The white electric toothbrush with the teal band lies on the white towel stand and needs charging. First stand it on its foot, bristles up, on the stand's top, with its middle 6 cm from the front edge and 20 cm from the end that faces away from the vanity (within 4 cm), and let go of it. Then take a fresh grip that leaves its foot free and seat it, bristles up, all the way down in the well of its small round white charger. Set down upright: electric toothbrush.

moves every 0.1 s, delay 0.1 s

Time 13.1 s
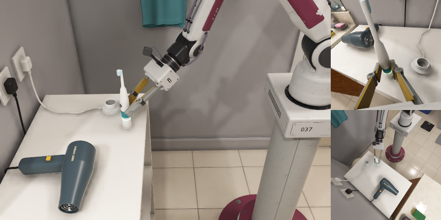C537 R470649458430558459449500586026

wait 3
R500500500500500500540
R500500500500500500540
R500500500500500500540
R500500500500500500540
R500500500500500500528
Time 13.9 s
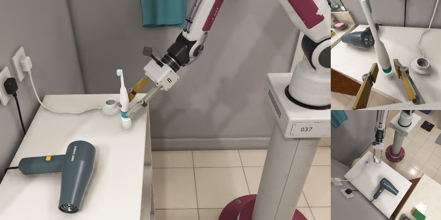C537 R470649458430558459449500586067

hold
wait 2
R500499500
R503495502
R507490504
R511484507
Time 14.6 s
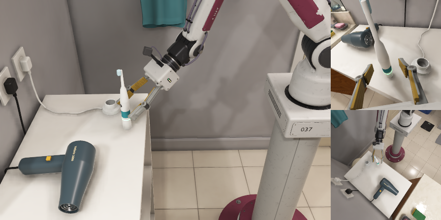C537 R470648458430558459449500586075

R514480508
R515480508
R513481508
R509487505
R505493503
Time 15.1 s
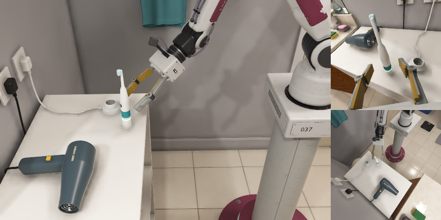C537 R475641461430558459449500586075

hold
hold
hold
R495504497500500500479
R489508494
R483514490
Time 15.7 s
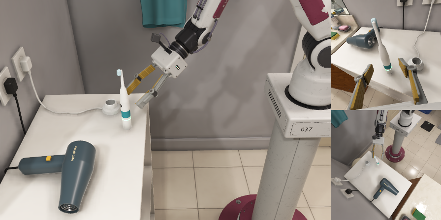C537 R475640461430558459449500586074

R480516488
R480516488
R482513490
R488509493
hold
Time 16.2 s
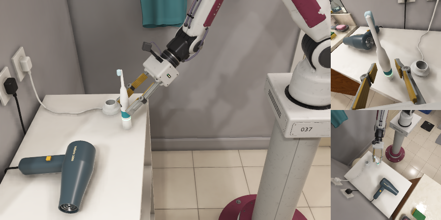C537 R468646457430558459449500586054

hold
R500500500500500501460
R500500500500500500460
R500500500500500500460
hold
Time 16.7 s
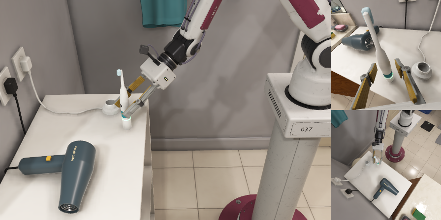C537 R467647456430558459449500586052

R500500500500500500460
R500500500500500500474
R500499500
R499493502499500500500
R497484504
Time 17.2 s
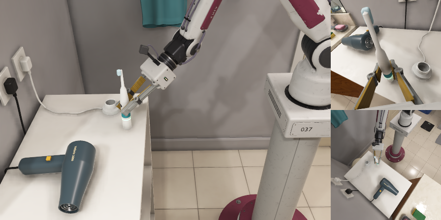C537 R467647456430558459449500586025

R495473507
R493467511
R488469519
R482475528
R476484537
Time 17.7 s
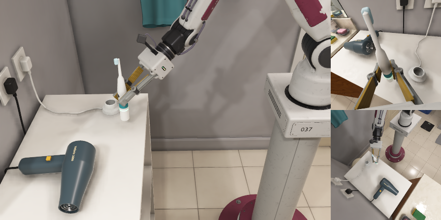C537 R465637460430557458449501586025

R473492542
R472498542500501501500
R474501540
R479505532
R484507524
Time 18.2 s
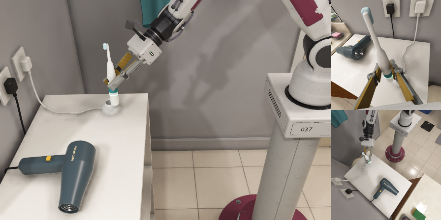C537 R455634475429557458449501586025

R491507514501500500500
R495504507
hold
hold
hold
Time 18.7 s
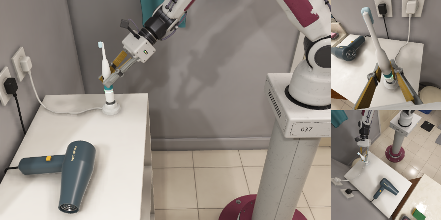C537 R451636480429558459450500586025

R500500500
R500502500
R500504500
R500505500500500499500
R500506500
R500506500
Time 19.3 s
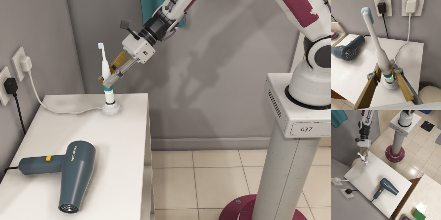C537 R451637480430558459450500586025

R500507500
R500507500
R500507500
R500506500
R500506500
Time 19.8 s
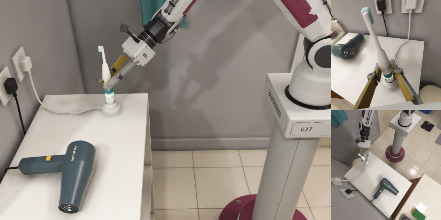C537 R451640480430558459449500586025

R500506500
R500506500
R500506500
R501506500
R501505500
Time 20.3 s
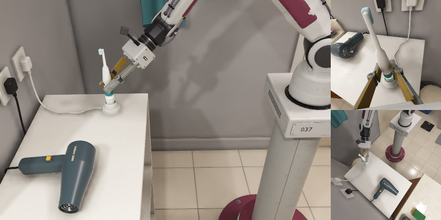C537 R451643480430558459449500586025

R500505500
R500504500
R500505500
R500500500
hold
hold
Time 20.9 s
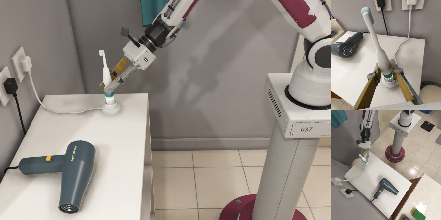C537 R451643480430558459450500586025

hold
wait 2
R500500500500500500540
R500500500500500500540
R500500500500500500540
R500500500500500500540
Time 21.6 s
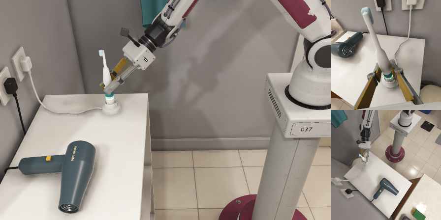C537 R451643480430558459450500586039

R500500500500500500524
hold
R501499501
R507494504
R515487509
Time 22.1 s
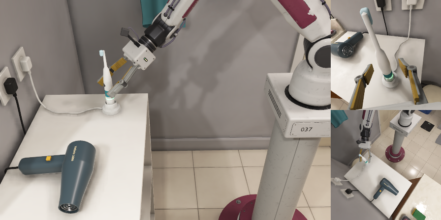C537 R451643480430558459449500586075

R526479515
R534472520
R541468524
R543467525
R538472522
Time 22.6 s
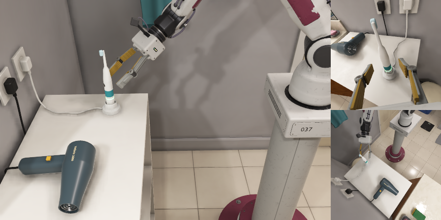C537 R462634487430558459450500586075

R530479517
R518488510
hold
hold
hold
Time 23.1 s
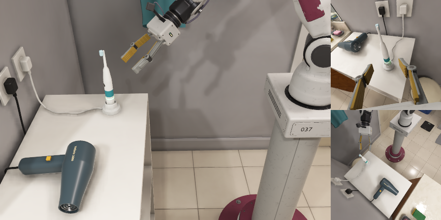C537 R472627492430558459450500586075

hold
hold
hold
hold
hold
